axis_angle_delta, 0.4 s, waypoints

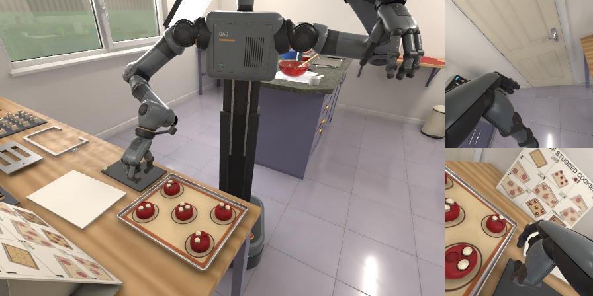R 500 -291 61, 0 1 -100, 93 -37 0, 14, tips 17 25 107, 26 68 109, 6 44 74, -13 40 66. L 440 358 445, 0 -2 -100, -97 -24 1, 96, tips 17 13 122, 29 -106 123, 6 -107 125, -18 -107 121. Base. Camera 1081 56 572, -84 -11 -53, -14 99 2

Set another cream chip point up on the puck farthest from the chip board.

right position: -6.1 -15.1 -0.4; rotation: 0.05 -0.04 -1.00 2.1; gripper: 1.5; thumb: 0.0 0.0 0.0; index: 0.0 0.0 0.0; middle: 0.0 0.0 -0.1; ring: 0.0 0.0 0.0
base: 0.0 0.0 0.0
